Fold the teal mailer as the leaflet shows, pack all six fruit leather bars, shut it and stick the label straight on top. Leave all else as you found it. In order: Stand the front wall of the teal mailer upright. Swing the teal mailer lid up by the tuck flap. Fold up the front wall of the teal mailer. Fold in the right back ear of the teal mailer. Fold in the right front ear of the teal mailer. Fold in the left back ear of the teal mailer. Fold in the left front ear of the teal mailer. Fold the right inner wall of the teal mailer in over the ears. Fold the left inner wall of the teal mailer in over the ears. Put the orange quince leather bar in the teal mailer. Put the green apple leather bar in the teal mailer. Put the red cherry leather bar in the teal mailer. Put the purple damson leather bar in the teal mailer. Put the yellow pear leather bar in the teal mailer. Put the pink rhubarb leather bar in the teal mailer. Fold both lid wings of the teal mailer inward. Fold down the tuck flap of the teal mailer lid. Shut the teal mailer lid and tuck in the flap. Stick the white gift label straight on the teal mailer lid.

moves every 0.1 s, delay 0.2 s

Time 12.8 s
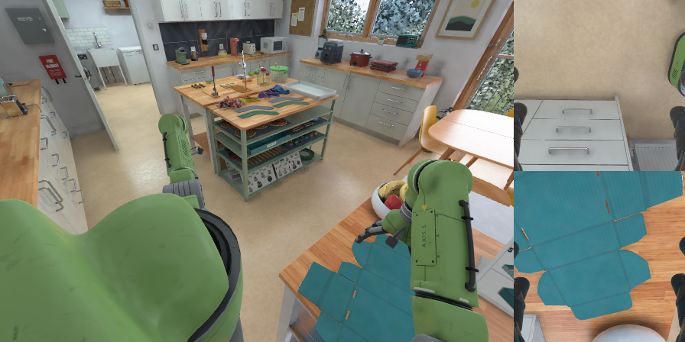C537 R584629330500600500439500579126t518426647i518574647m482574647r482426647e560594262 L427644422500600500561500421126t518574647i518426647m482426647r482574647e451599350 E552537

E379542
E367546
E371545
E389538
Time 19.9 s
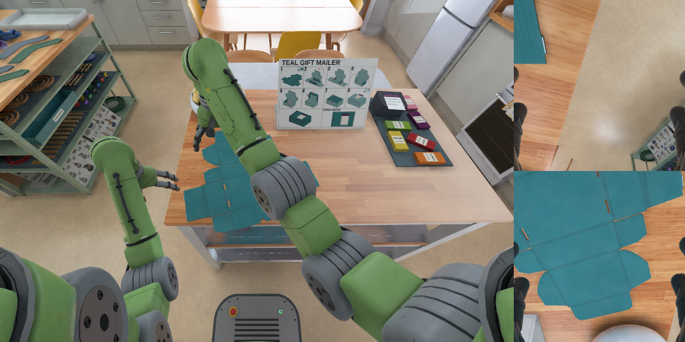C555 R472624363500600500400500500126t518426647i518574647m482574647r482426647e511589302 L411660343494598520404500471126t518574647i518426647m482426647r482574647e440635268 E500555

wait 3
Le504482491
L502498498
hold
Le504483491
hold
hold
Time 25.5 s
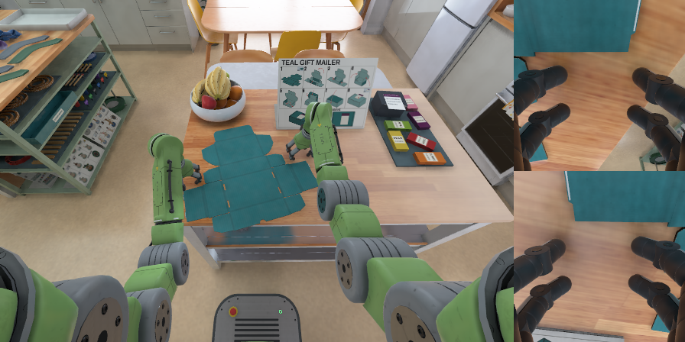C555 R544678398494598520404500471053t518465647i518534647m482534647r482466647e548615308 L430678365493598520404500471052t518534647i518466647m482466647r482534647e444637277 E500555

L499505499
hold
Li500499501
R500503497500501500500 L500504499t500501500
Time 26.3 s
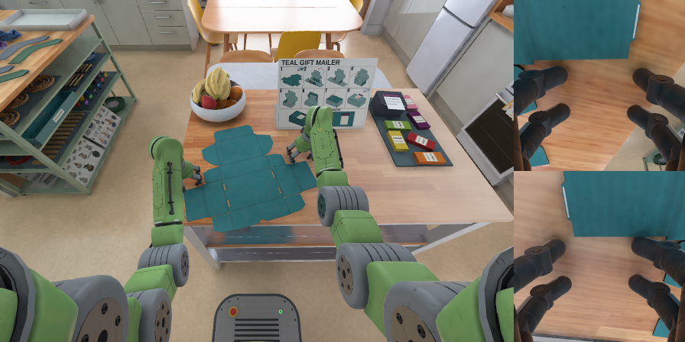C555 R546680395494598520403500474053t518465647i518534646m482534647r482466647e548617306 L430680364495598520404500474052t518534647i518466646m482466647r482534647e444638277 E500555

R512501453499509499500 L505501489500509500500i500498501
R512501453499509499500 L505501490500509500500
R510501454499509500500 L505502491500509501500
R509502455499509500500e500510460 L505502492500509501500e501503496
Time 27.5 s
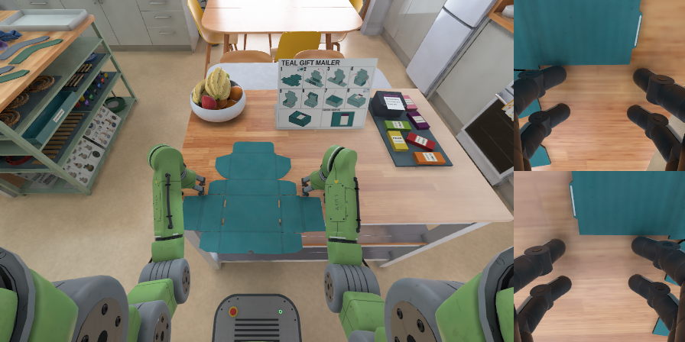C555 R555679354500598521400500502053t518465647i518534647m482534647r482466647e549635266 L436679356500598521400500502054t518535647i518465647m482466647r482534647e445641270 E500555

R499490503 L499490503
R500496500i500500501
hold
L500499498
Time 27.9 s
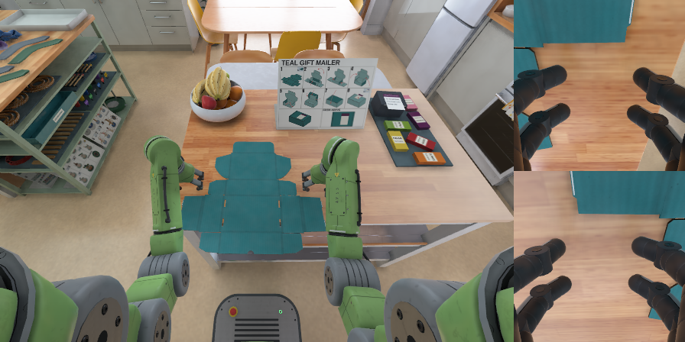C555 R554673355500598521400500502053t518465647i518534646m482534647r482466647e549632268 L435673358500598521400499502053t518535647i518466647m482466647r482534647e445639273 E500555

B499501500
B492504499
B482510497
B476514496
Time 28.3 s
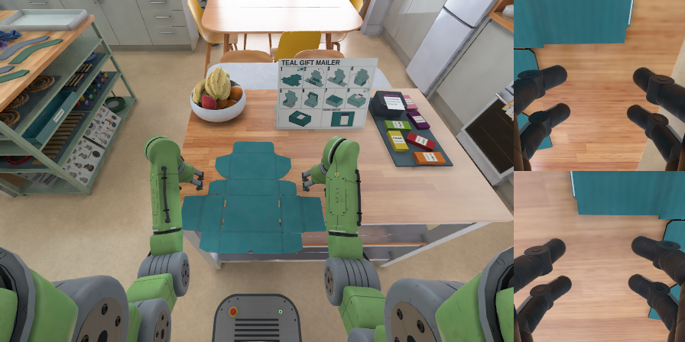C555 R554673355500598521400500502053t518465647i518534647m482534647r482466647e549632268 L435673358500598521400499502053t518535647i518466647m482466647r482534647e445639273 E500555

B479513497
hold
hold
hold
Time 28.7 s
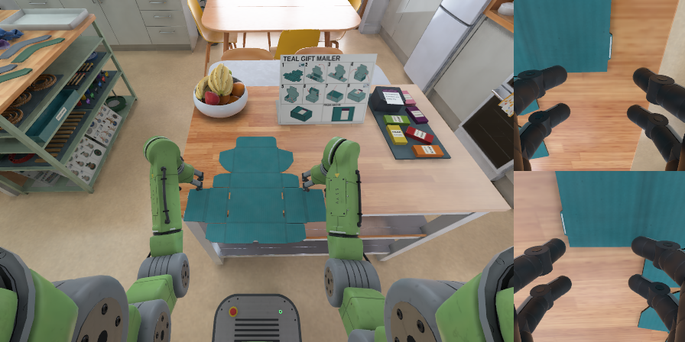C555 R554672355500598521400500502053t518465647i518534647m482534647r482466647e549632268 L435673357500598521400499502053t518535647i518466647m482466647r482534647e445639273 E500555

hold
hold
hold
hold
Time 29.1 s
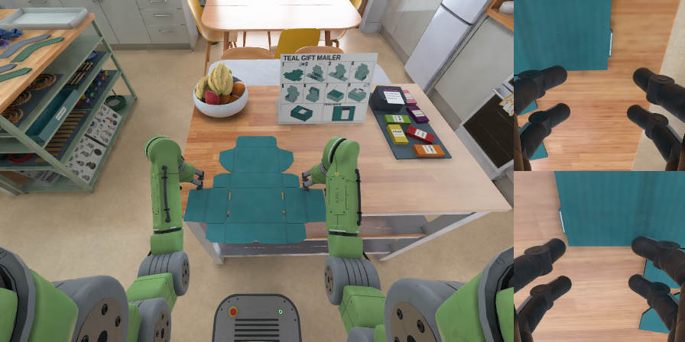C555 R554674355500598520400499502053t518465647i518534647m482534647r482466647e548632267 L435673357500598520400499502053t518535647i518466647m482466647r482534647e444638271 E500555

hold
hold
hold
R491501493500491498500t500498500i500502500m500503500r500497500 L513500507503512497500t500501500i500498500m500498500r500502500
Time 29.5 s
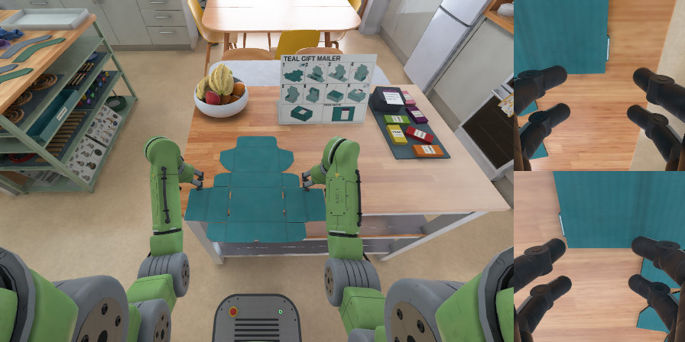C555 R555672355500598521400500502053t518465647i518534647m482534647r482466647e549632269 L435673358500598521400499502053t518535647i518466647m482466647r482534647e445639274 E500555

R479500483501482495500i500503500 L525498511506524493500t500502500i500497500m500497500r500503500
R473500475501476494500t500496500i500505500m500505500r500495500 L530497512508531491500t500503500i500497500m500497500r500504500
R471499472501474494500t500498500i500503500m500502500r500498500 L531497513510534490500
R470500472501473494500t500495500i500505500m500505500r500495500 L533498516510535490500t500503500i500497500m500497500r500503500
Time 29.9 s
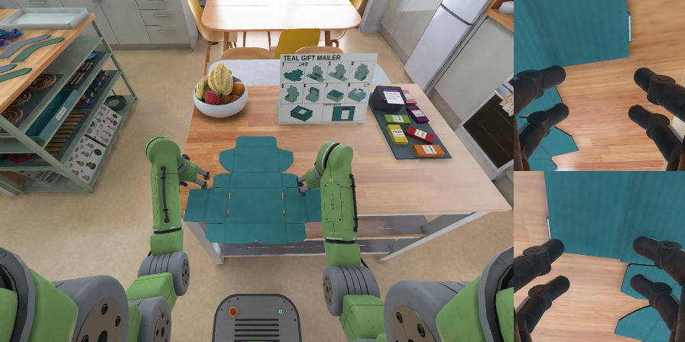C555 R550673351501598521401503489055t518464647i518535647m482536647r482464647e547633263 L440673360508597524402504519055t518535647i518464647m482465647r482535647e444639272 E500555

R471500473501473493500t500498500i500502500m500503500r500497500 L534498518510535490500m500497500
R472501474501473493500t500494500i500506500m500506500r500494500 L534499519510535490500t500504500i500496500m500496500r500504500
R472501474500473494500t500498500i500502500m500502500r500498500 L534499519509535490500t500502500r500503500
R472501473500474494500t500494500i500506500m500506500r500494500 L535498518509535490500t500504500i500496500m500496500r500504500
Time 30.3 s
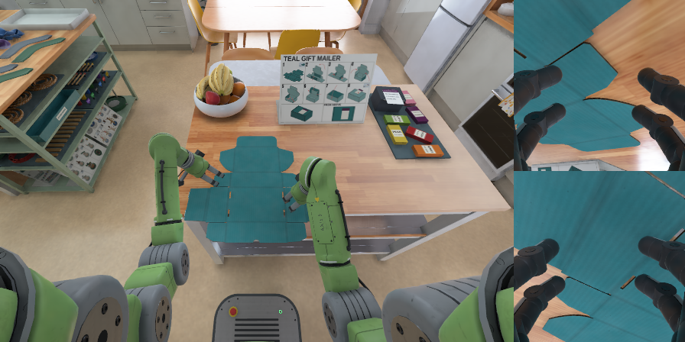C555 R538673341502597523413514452064t518460647i518540647m482540647r482460647e547634253 L456672368535590526425510565061t518539647i518462647m482462647r482538647e444638279 E500555

R472500473501474494500t500498500i500503500m500503500r500497500 L534498517510535490500t500502500
R471500473501473494500t500494500i500507500m500507500r500493500 L533499517510534490500t500504500i500496500m500496500r500504500
R471501472500473494500t500498500i500503500m500503500r500497500 L530502516509530491500
R471501473500473494500t500494500i500506500m500506500r500494500 L520511510506520494500i500498500
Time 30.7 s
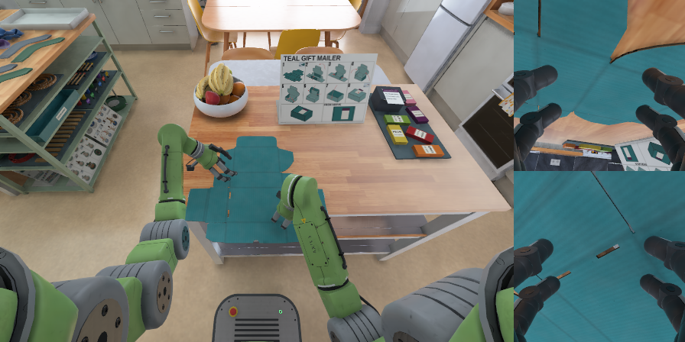C555 R524673328502597526445523420074t518455647i518545647m482545647r482455647e548633243 L473672376560580510475507597069t518542647i518457647m482458647r482542647e443632291 E500555

R472501474500474494500t500497500i500502500m500502500r500498500 L510519504503509497500
R474504475500476495500t500494500i500506500m500506500r500494500 L503519500
R477509478500479496500 L500514499501500500500
R486522488500487498500 L499511497
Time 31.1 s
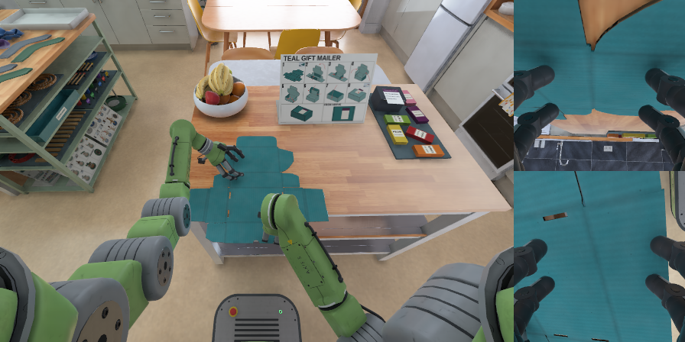C555 R511674317501596527483527405084t518450647i518550647m482550647r482450647e552632238 L480677380567574499501501600074t518545647i518455646m482455647r482545647e444625303 E500555

R495531500500495499500 Li500502501
R499524513 L499511497i500502501
R500509519499500501500
R500489515 Li500502502
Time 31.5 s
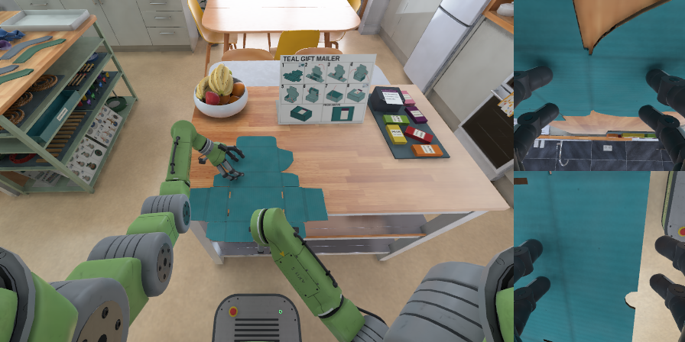C555 R506683315501596528499528404092t518446647i518554647m482554647r482446647e553634239 L480678382567574500500500600075t518545646i518454646m482455647r482545647e444624306 E500555

R499472509498500500500 Lt501500500i500503502
R499457510497500500500 Li500504502
R500447516497500500500i500499500e485479522 Li500504502e500505496
R500445523496500500500m500498500e482473528 Le500506495
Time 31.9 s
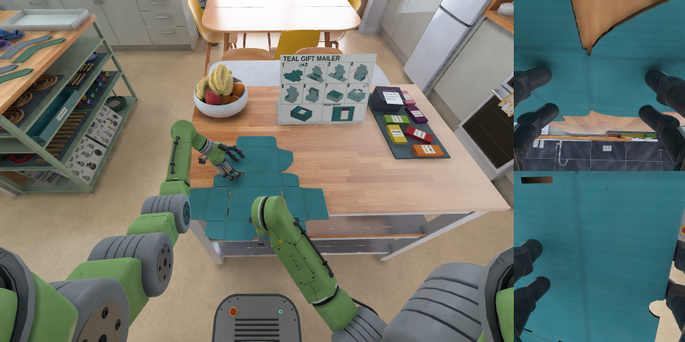C555 R506679320500597526499526403093t518446647i518555647m482555647r482446647e550634242 L480678381567574500500501600075t518544646i518453646m482455647r482545647e444624306 E500555

R499447529496500500500i500497500 Lt501499501
R499451536497501499500m500496501 Li500504502
R500455541497501499500i500496500
R500460545497500500500 Lt501499500
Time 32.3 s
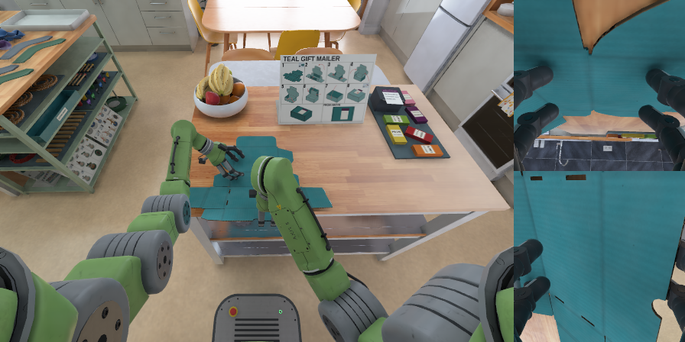C555 R506657328499598521500521402094t518446647i518556647m482556646r482446647e543624254 L480678382567574499500501600075t518545646i518454646m482455647r482545647e444624306 E500555

R500465549497500500500
R500472553497500500500i500497500m500496500
R500478554497500500500m500497500
R500485555498500500500 Li500505501
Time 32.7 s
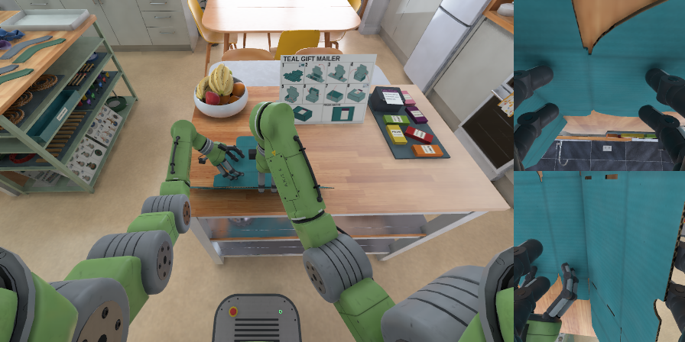C555 R506638349500599515500515401092t518446647i518554646m482554647r482446647e535610273 L480677381567574499500501600075t518545647i518454647m482455647r482545647e444624306 E500555

R500491554499500500500 Lt501500500
R500495546499501500500
R500497532 Li500506501
R500501504 Li500507501
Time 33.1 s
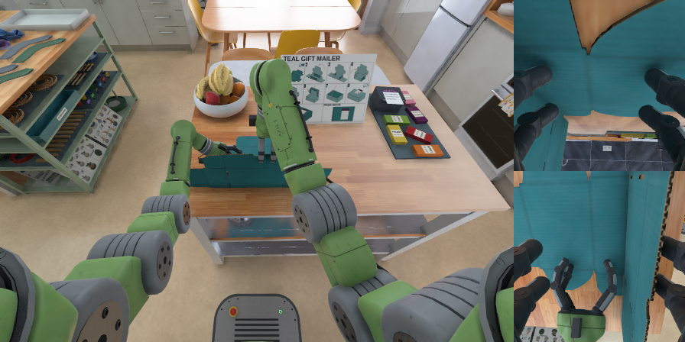C555 R507632371500599510500510401091t518446647i518553646m482553647r482446647e530598295 L480677381567574499500501600075t518544647i518453647m482455647r482545647e444624305 E500555

R500504475503500501500i500499501m500499500
R499508451504500500500i500500501 Li500508500
R499512438503500500500 Lt502502500i500509500
R499521435502500500500i500501500
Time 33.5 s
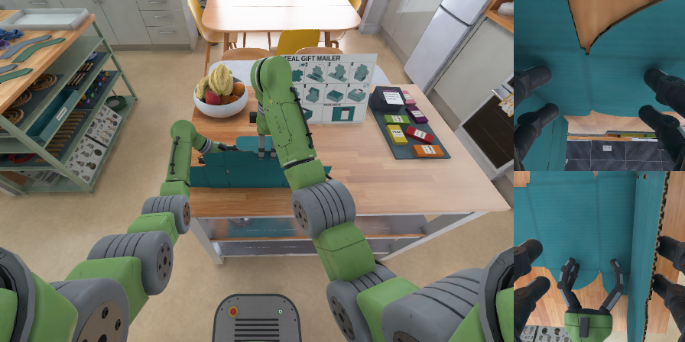C555 R507632371500599511499511401091t518446647i518553646m482553647r482446647e530598296 L480677381567574499500501600075t518544647i518453647m482455647r482545647e444624305 E500555

R499529438502500500500
R499536446502500499500m500501500
R499539454501500499500 Lt501499500i500507501
R499542459501500500500
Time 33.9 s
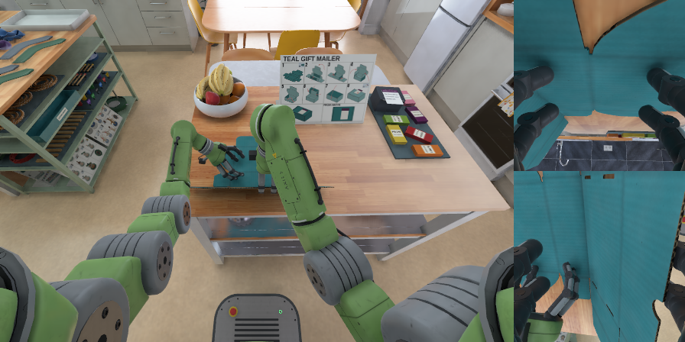C555 R506642343499598518499518402092t518446647i518554647m482553647r482446647e535611273 L480678381567574499500500600075t519546646i518455646m482455647r482545647e444624306 E500555

R500538463501500500500
R500516469501500500500 Lt501499500i500508501
R500491476502500500500t500503500i500498500m500498500r500502500
R501467487506500500500t500505500i500495500m500494500r500506500
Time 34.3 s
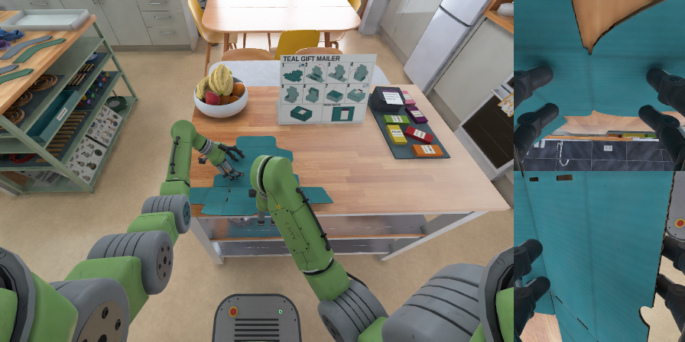C555 R506656328500598521499521402092t518446647i518554647m482554647r482446647e543624254 L480678381567574499500501600075t519545646i518454646m482455647r482545647e444624306 E500555

R502452499510500499500t500513500i500482500m500482500r500518500 L499509497500500501500t500499501
R502448510510500499500t500503500i500497500m500497500r500503500 L501497497500500506500
R501455520506500500500t500505500i500491500m500491500r500509500e488488517 L501482497501500511500t500498501i500508501e505506494
R501473538499500500500t500513498i500480497m500480497r500520497e478491538 L499467498501500515500t500498500i500501500e510500498
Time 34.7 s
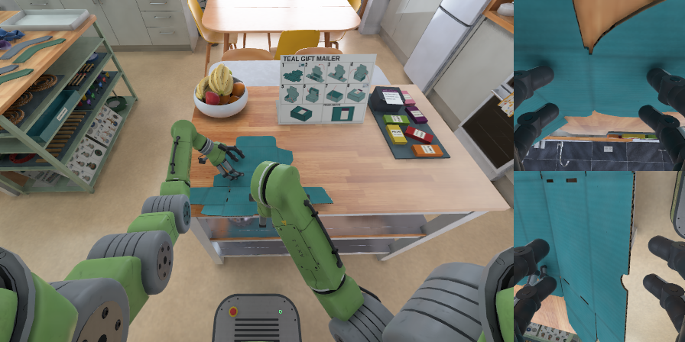C555 R507641322500594533499533406074t518454647i518544647m482544647r482456647e546621248 L480677381566575499501501600074t519546647i518456647m482455647r482545647e444624306 E500555

R501488555493500500500t500497500i500501500m500501500r500499500 L493462495501500517500t500498500i500497500m500501500r500499500
R501496564492500500500t500498500i500505500m500505500r500495500 L476471488500500517500i500495499
R501499567494500500500t500499501i500507501m500507501r500493501 L458482481499501517500t500498500i500498500m500503500r500497500
R501500567499500500500t500501500i500504500m500505500r500496500 L449488478499501517500t500497499i500505499m500506500r500494500
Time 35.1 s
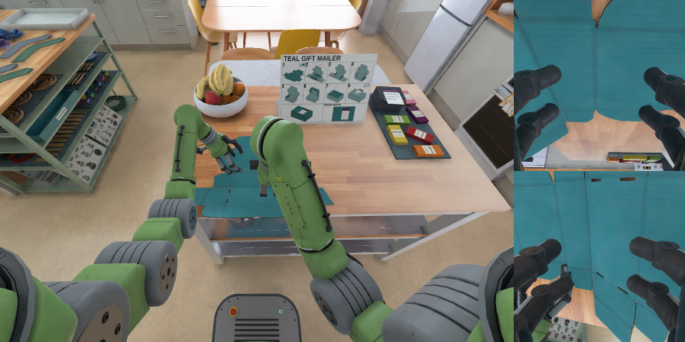C555 R508632340500596529499529404061t518459647i518536647m482535646r482464646e538615261 L477665378548588500500499600067t519543647i518460647m482456647r482545647e448625303 E500555

R501499567504500500500t500502500i500500499m500501500r500499500 L448490478499500517500t500498500i500502500m500502500r500498500
R502500567506500501500i500501500m500501500r500499500 L454492475499500517500t500496499i500506499m500506499r500494499
R503500567506500501500i500499500r500501500 L463494471499501516500t500487498i500516497m500517497r500483497
R503500567506500501500t500505499i500493499m500493499r500508499 L475497466499500515500t500498500i500503500m500503500r500497500
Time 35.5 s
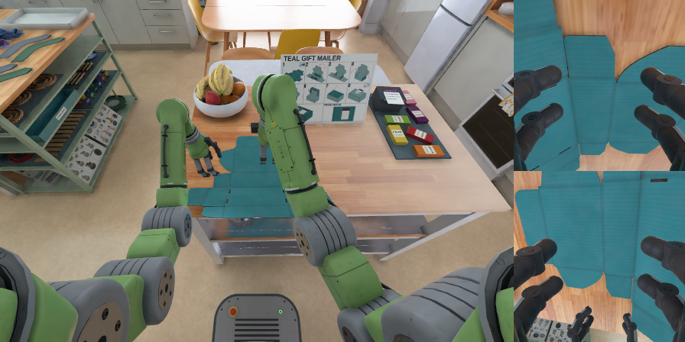C555 R508632365501597525499525403068t518458647i518542647m482542647r482458647e532608286 L459661371528596500500500600063t519541647i518461647m482460647r482541647e446626297 E500555

R503499564506500501500t500502500i500498500m500498500r500502500 L484500463499500513500t500490499i500513498m500513498r500487498
R502500552506500501500t500505499i500493499m500493499r500506499 L490506466499500511500t500503501i500494501m500495501r500505501
R501500538t500499500i500502500m500501500r500498500e499495514 L493512473499500508500i500495501m500496501r500504501e504502475
R500500520e499493512 L496519482499500505500e503503482
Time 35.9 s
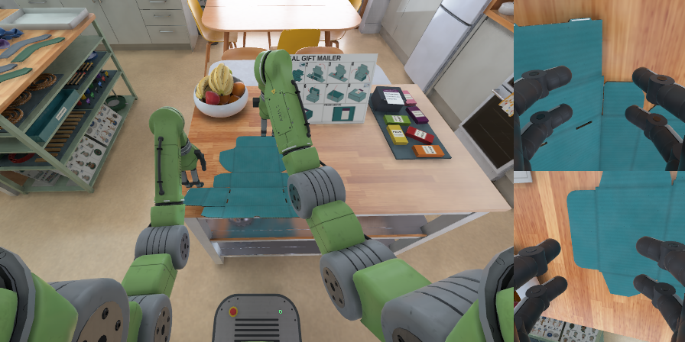C555 R509632394501595530499530405061t518461646i518538646m482539646r482462646e529601306 L446660357508600501500499600048t519534646i518470646m482468646r482532646e446626285 E500555

Re500497504 L498525490e501507490
L500528493e501510493
L500528494i500499500e500510492
L500524495e500509493
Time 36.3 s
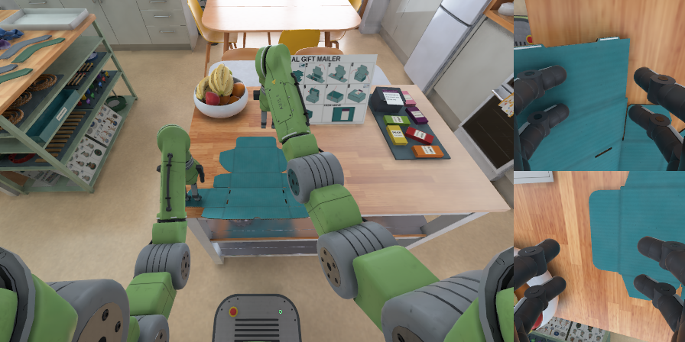C555 R510633405500594533499533406063t518460646i518539646m482539646r482461646e529597313 L444670349500600500500500600054t519535647i518465647m482465647r482535647e447629276 E500555

R501500499501500500500e500497498 L500520497e500509497
Re500497499 L501518498e500505500
L501514499
L501511497
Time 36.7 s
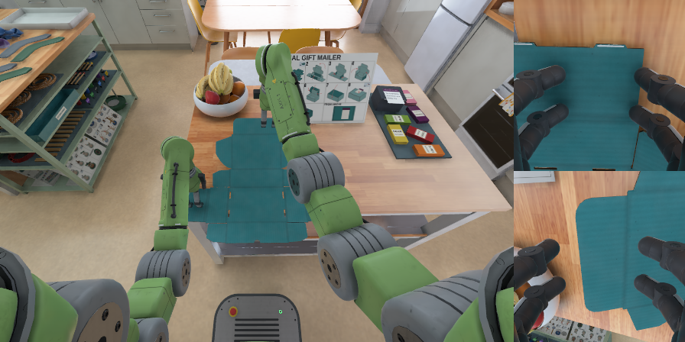C555 R510631405500594534499534406063t518460646i518540646m482539646r482461646e529596313 L443679348500600499500501600055t519536647i518464647m482465647r482536647e447632273 E500555

hold
hold
Li500500501
Lr500501501
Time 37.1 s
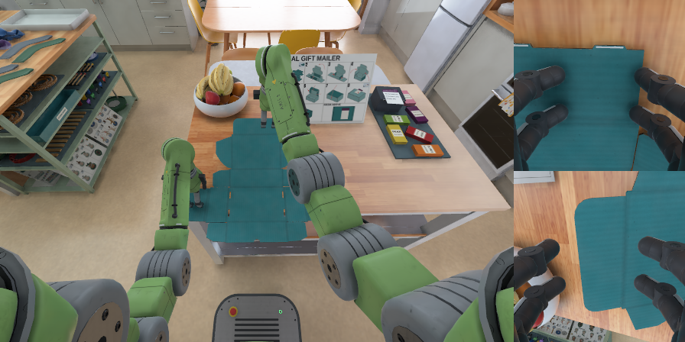C555 R509632406500594534499534406063t518460646i518540646m482539646r482461646e529596314 L443680350500600500500500600055t519536647i518464646m482464646r482536646e447632274 E500555

hold
R499500500 Li500501502m500501502
R499501501 Lr500502502
hold
L501511497
Li500501501r500503501
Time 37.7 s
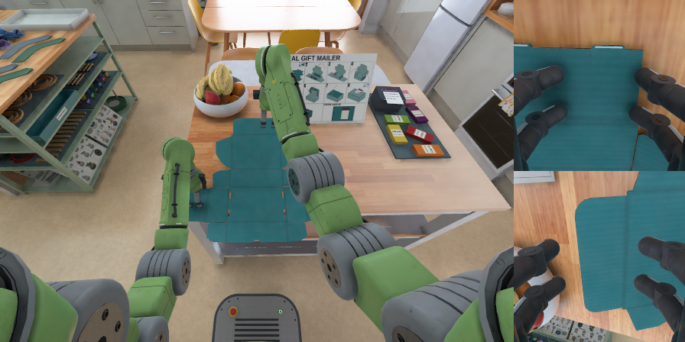C555 R509632406500594534499534406063t518460646i518540646m482539646r482461646e528596314 L443680350500600500500500600056t519536647i518464646m482464646r482535646e447632274 E500555

Lm500501501
R498506504499499500500
R494518511497499500500
R492529517496499500500 Li500501501m500501501r500503501
R492537521495499500500 Lr500503501
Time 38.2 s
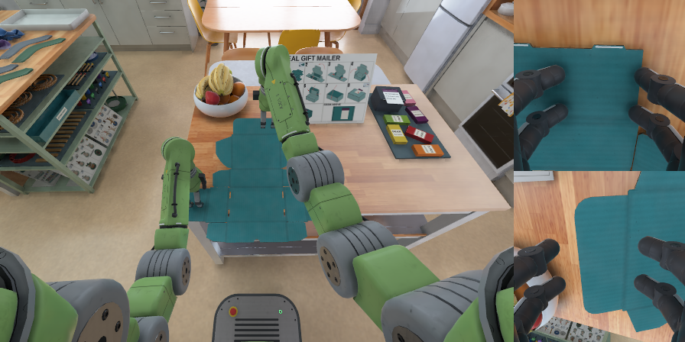C555 R509634408500594533500533406063t518460646i518540646m482539646r482461646e528596315 L443680350500600500500500600055t519536647i518464647m482464647r482535647e447632275 E500555

R494538517496499500500
R497533506
R499521495 Lr500504501
R499500484 Li500502501
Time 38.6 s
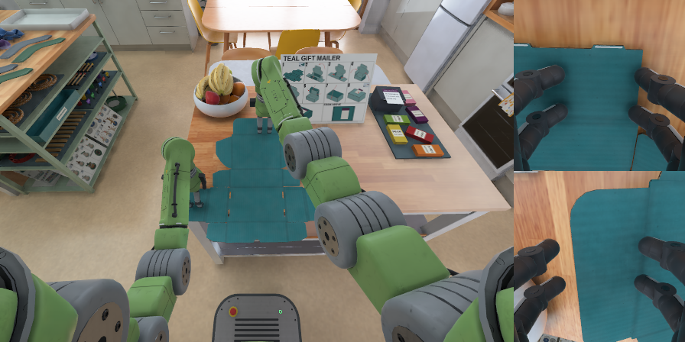C555 R506649414500597526501526403063t518460646i518540646m482539646r482461646e526587323 L443680350500600500500500600056t519536647i518464647m482464647r482535646e447632274 E500555

R500482477 Lm500502501r500505501
R500474472
R500469468t500502500
R500467463
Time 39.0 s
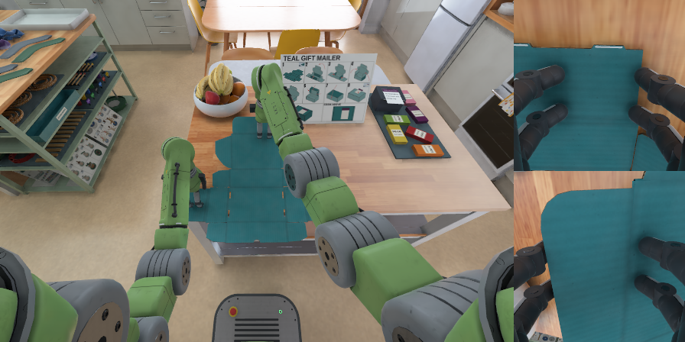C555 R506647407499596528501528404065t518459646i518540646m482539646r482460646e527597317 L443680349500600500500500600055t519536647i518464647m482464647r482535646e447632274 E500555

R500468455500500499500
R500469446502500499500t500503500 Lr500505502
R499473439503500500500
R498477436502501500500
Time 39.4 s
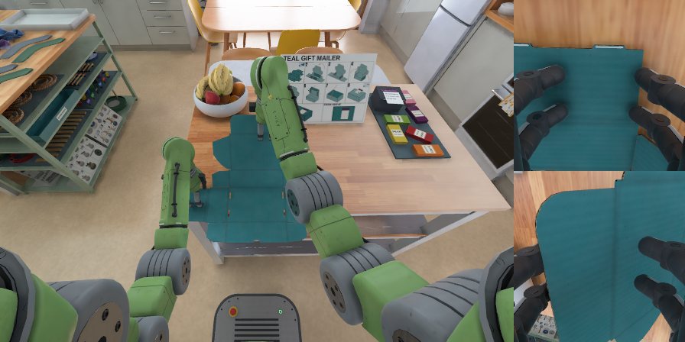C555 R506633389500595530501530405065t518459646i518540646m482539646r482460646e528603306 L443680350500600500501500600055t519536647i518464647m482464647r482535646e447632275 E500555

R495483434501501499500 L501512497500500500500
R492489433500500499500
R489496433 Lr500505501
R487504434499500499500t500501500
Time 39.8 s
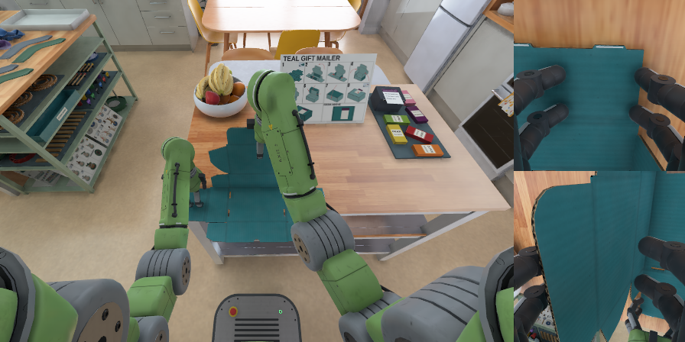C555 R505624366499593536500536407063t518461646i518540646m482539646r482460646e530609286 L443680350500600500501500600055t519536647i518465647m482465647r482535647e447632275 E500555

R487511434500500499500t500501500
R487518435t500501501 Lr500505501
R488525438497500500500 Lm500500501
R491532440494500500500 Li500500501r500505501
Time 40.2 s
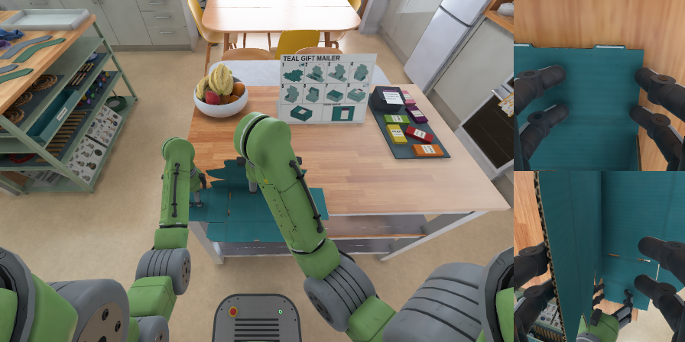C555 R500625333499592538501538408063t518461646i518540646m482539646r482460646e535614264 L443680350500600500501500600055t519536647i518465647m482465647r482536647e447632275 E500555

R495536445492500499500 Li500499500m500499500
R498538454490500499500e524507478
R499537464490500499500e520507484
R500534473493500500500t500500499 Lm500499501
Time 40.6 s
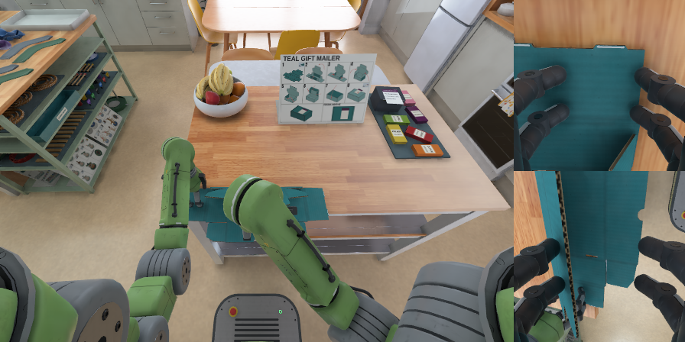C555 R497638308499595532501532405063t518461647i518540646m482539646r482460646e545620248 L443680350500600500501500600054t519536647i518465646m482465646r482536647e447632275 E500555

R500525483496500500500 Li500499501m500499501
R500512493
R499499504
R499487515501500500500 L501511498
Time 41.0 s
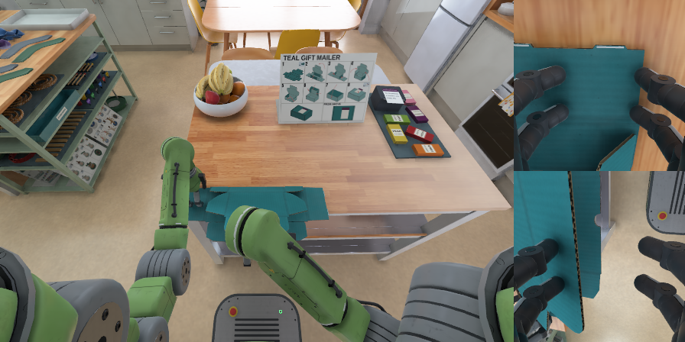C555 R497649297500597525501525403064t518460647i518540646m482539646r482460646e552624243 L443679350500600500501500600055t519536647i518465646m482465646r482536646e447632275 E500555

R500476526504500500500t500501500 Lm500498501
R500466538506500500500
R501462546507500500500 Li500498502m500498502
R503464552506500500500
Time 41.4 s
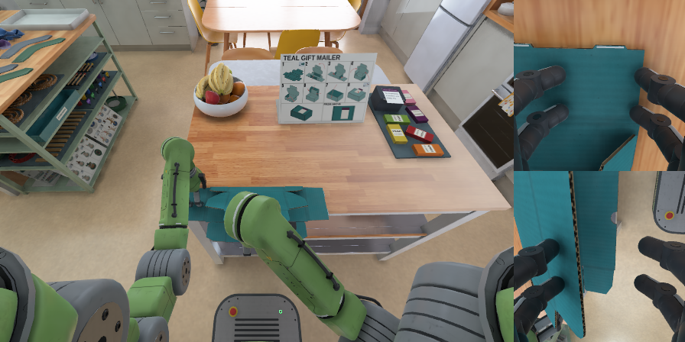C555 R497642305500596529501529404063t518461646i518540646m482539646r482460646e549621245 L443679350500600500501500600055t519536647i518465646m482465646r482536646e447632275 E500555

R506469556504500500500
R508474559
R509480562 Lm500497501
R511487563499500500500 Li500497501
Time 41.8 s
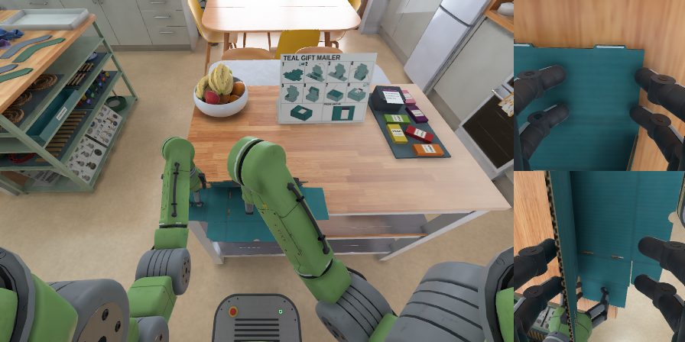C555 R498628324500594534501534406063t518461646i518540646m482539646r482460646e539614255 L443679350500600500501500600055t519536647i518465647m482465647r482536647e447632275 E500555

R511492563498500500500
R509497561498500500500
R506502558 Lm500497501r500505501
R505506556
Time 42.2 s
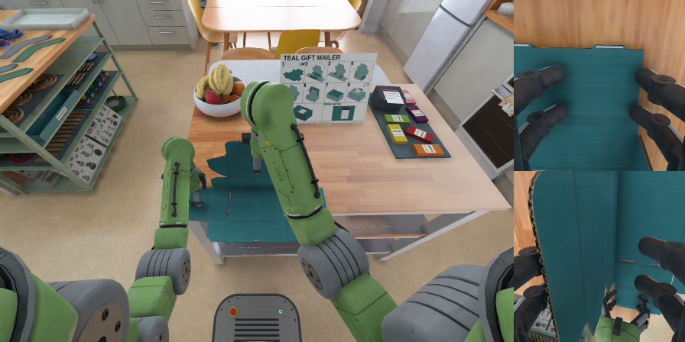C555 R503622350500595531501531405063t518461646i518540646m482539646r482460646e532606274 L443679350500600500501500600055t519536647i518465647m482465647r482536647e447632275 E500555

R504503552 L501505497t500503500i500495501m500495501r500509501
R502494545t500499500 L501491497i500494501m500494501
R501484534 L501476497t500505500i500491500m500491500r500512500
R500475519 L501465498i500496499m500496499r500505499
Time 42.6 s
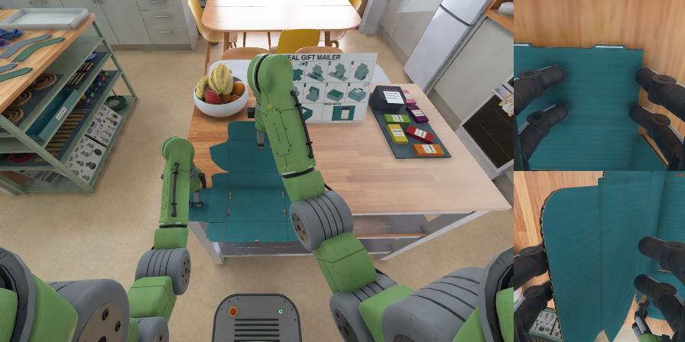C555 R506623375500596529501529404063t518461646i518540646m482539646r482460646e529602292 L443679349500600499501501600058t519537647i518463647m482463647r482537647e447631274 E500555

R500475506 L501470497i500500499m500500499r500499499
R501484499 L501483497r500496500
hold
R500501500 L500500500
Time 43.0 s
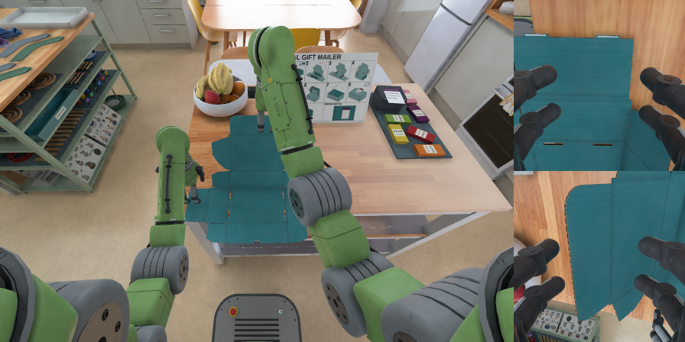C555 R506614383500595531501531405064t518460646i518540646m482539646r482460646e528594300 L444667348500600500501500600067t519541647i518458647m482458647r482544647e447627273 E500555

Lr500499500
hold
hold
hold
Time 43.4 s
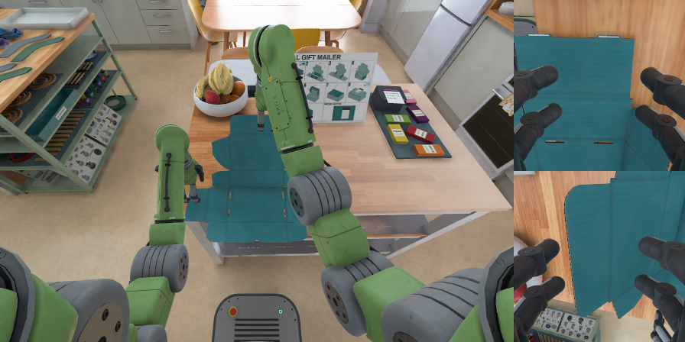C555 R506614383500595531501531405064t518460646i518540646m482539646r482460646e528594301 L443667348500600500501500600066t519541647i518458647m482458647r482542647e447626274 E500555

R501498496 L501499497
R501498496
hold
hold
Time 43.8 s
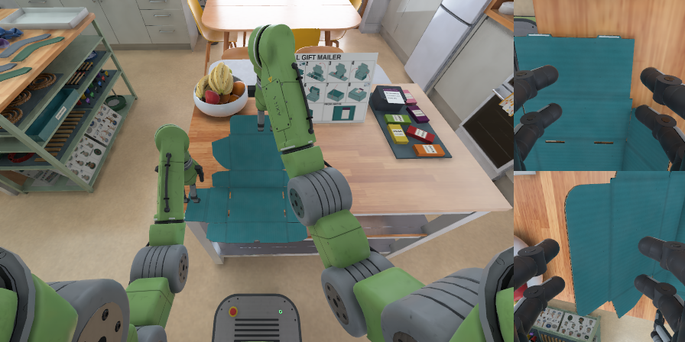C555 R506614383500595531501531405064t518460646i518540646m482539646r482460646e528594300 L443667348500600500501500600066t519541647i518458647m482458647r482541647e447626274 E500555

R501500499
B494500500
B480499501
B465498501
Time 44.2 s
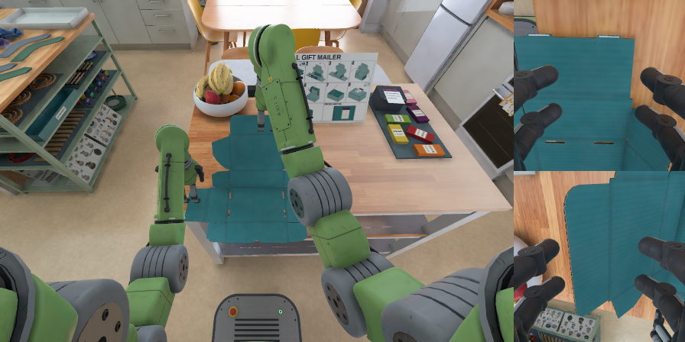C555 R506614382500595531501531405064t518460646i518540646m482539646r482460646e528594300 L443667348500600500501500600066t519541647i518458647m482458647r482541647e447626274 E500555

B454498501
B450498501
B454498501
B467498501
